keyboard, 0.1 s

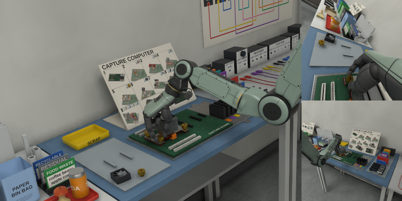R -41 638 1300, 1 100 2, -100 1 -6, 5, tips 9 38 149, 30 71 150, 8 54 84, -14 50 75. Base. Camera 1493, -4 36 93, 99 11 0

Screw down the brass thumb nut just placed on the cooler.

> x5 thumb 1 1 0 index -2 -1 0
